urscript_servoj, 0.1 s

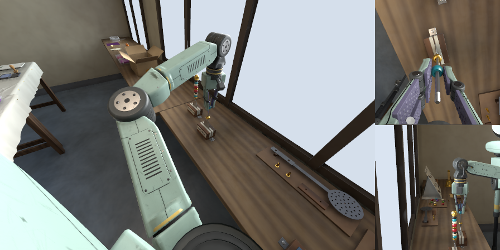R joints -65 106 78 81 76 104 116, 744 214 973, 0 0 -100, 70 -71 0, 18. Torso joints 601. Base. Camera 228 41 1336, 64 36 -68, 49 -87 0
servoj([-1.1287, 1.8487, 1.3668, 1.4081, 1.3226, 1.8115, 2.0244])
rq_move(216)
set_torso([0.601])
set_base([0.000, 0.000, 0.0000])

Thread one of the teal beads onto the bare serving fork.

servoj([-1.1411, 1.8148, 1.3891, 1.4464, 1.3463, 1.7773, 2.0110])
rq_move(232)
set_base([0.000, 0.000, -0.0001])
